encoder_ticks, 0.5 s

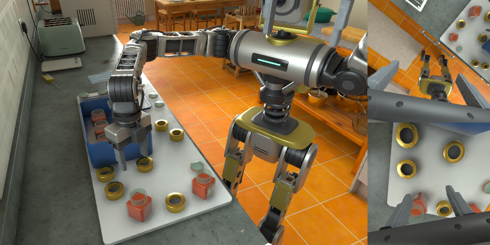R joints 98 24 -98 68 -81 88 -48, 549 -138 132, -1 0 -100, -100 -3 1, 64. L joints 163 20 -132 72 -28 109 -144, 369 163 481, 0 0 -100, 0 -100 0, 110. Torso joints 469. Base. Camera 878 343 615, -62 -56 -54, -67 74 -1
3158,2316,936,2820,1121,3055,1499,64,3900,2280,544,2869,1731,3284,409,110,469,0,0,2048

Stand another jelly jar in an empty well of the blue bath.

3110,2077,943,2469,1110,3053,1254,64,3900,2279,544,2869,1732,3283,409,110,469,0,0,2048
